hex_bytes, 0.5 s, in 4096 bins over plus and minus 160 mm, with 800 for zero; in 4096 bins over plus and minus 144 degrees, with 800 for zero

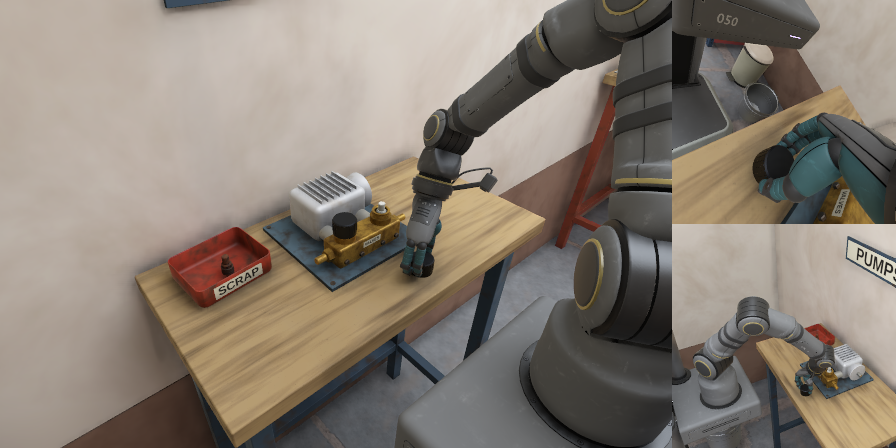R 138 484 556, 7 99 12, -54 14 -83, 35, tips 13 13 105, 18 62 105, 3 61 106. Base. Camera 1325, -1 59 81, 100 1 0

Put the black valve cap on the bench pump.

7D679152D8007F77BFC01800800800800800800800800800800800800
